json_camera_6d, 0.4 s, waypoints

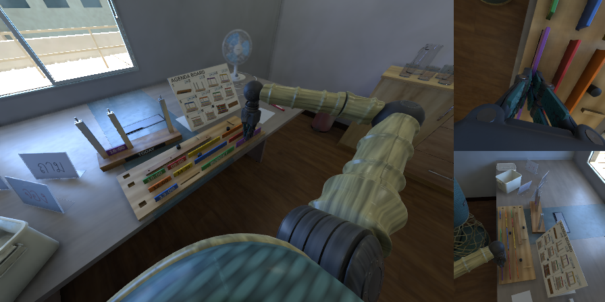R 114 -86 802, 0 72 69, -69 -50 52, 5. Camera 545, 0 -72 -69
{"arm": {"position": [0.114, -0.086, 0.802], "rotation": [-0.726, 0.475, -0.497, -0.687, -0.502, 0.525], "gripper": 0.005}}

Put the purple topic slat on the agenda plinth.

{"arm": {"position": [0.079, -0.126, 0.751], "rotation": [-0.729, 0.472, -0.496, -0.685, -0.507, 0.524], "gripper": 0.000}}
